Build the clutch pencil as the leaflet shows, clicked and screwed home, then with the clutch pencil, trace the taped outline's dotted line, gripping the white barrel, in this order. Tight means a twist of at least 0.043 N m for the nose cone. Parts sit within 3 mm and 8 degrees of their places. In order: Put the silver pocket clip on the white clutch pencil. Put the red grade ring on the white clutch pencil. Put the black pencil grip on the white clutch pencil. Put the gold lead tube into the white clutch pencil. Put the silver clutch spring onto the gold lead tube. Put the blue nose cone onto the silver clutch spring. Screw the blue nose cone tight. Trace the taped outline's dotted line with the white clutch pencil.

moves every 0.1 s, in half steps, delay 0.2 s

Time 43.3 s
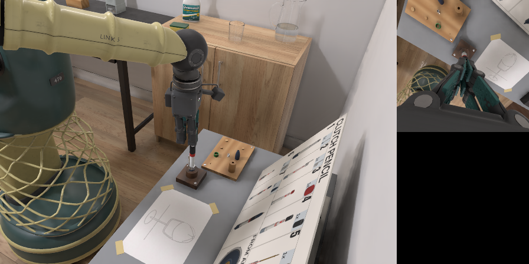C538 R499625403502600499480500402003e393534354

R500510500
R500500500
R500492500
R500484500
R498480501
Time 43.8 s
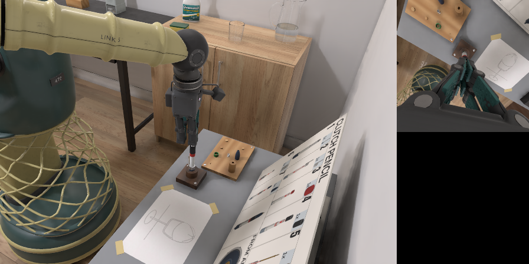C538 R499624403501600500480500402003e393534355

hold
hold
hold
R500504500
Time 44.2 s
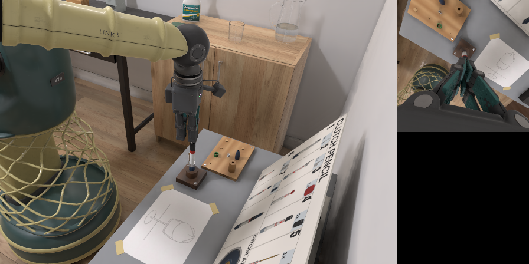C538 R499622403500600500480500402003e392533355

R501508502
R501512502
R500512500
hold
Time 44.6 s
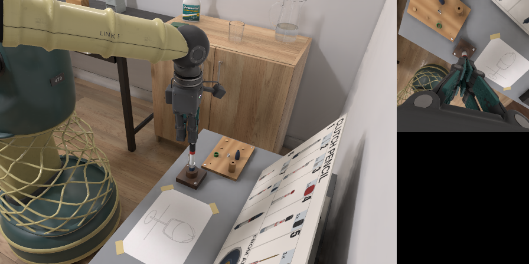C538 R499623403500600500480500402003e393533355

R500502500500500500528
hold
hold
hold
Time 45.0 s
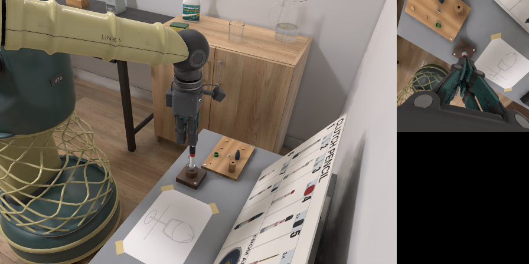C538 R499624402500600500480500402006e393533355

hold
hold
hold
hold
